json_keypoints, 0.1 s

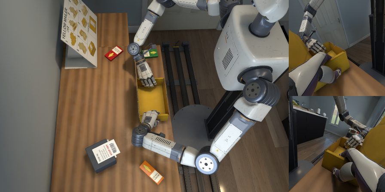R 393 -119 31, -40 23 -89, -11 95 30, 3, tips 17 40 121, 23 60 125, 4 57 123, -12 55 120, -27 59 110. L 394 118 24, -40 -20 -90, 22 93 -31, 0, tips 23 -49 119, 20 -67 125, 3 -62 124, -12 -58 121, -28 -62 109. Camera 568 620 1256, -8 -47 -88, -100 8 5
{"right": {"points": [441.1, -146.7, 137.2, 394.3, -129.7, 27.4, 391.8, -107.9, 34.2], "thumb": [17.0, 40.3, 121.4], "index": [22.6, 59.6, 124.9], "middle": [4.2, 57.0, 122.7], "ring": [-11.9, 54.8, 120.2], "little": [-27.3, 59.0, 109.5]}, "left": {"points": [441.5, 142.3, 131.6, 396.0, 127.4, 21.1, 391.6, 108.7, 27.3], "thumb": [22.5, -49.3, 118.9], "index": [19.7, -66.7, 125.0], "middle": [3.3, -62.3, 123.6], "ring": [-11.9, -58.4, 120.5], "little": [-27.7, -61.8, 108.9]}}

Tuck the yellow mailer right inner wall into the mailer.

{"right": {"points": [440.5, -144.5, 120.1, 393.1, -125.6, 11.0, 390.9, -106.6, 17.1], "thumb": [17.8, 66.7, 107.9], "index": [20.1, 39.6, 116.0], "middle": [4.6, 52.1, 120.3], "ring": [-11.9, 53.3, 119.4], "little": [-27.3, 59.3, 109.6]}, "left": {"points": [442.2, 145.1, 121.6, 395.1, 129.7, 11.8, 391.1, 111.1, 18.0], "thumb": [20.1, -69.3, 107.1], "index": [19.7, -45.2, 117.5], "middle": [4.3, -55.9, 121.3], "ring": [-11.7, -56.3, 119.8], "little": [-27.6, -61.1, 108.8]}}
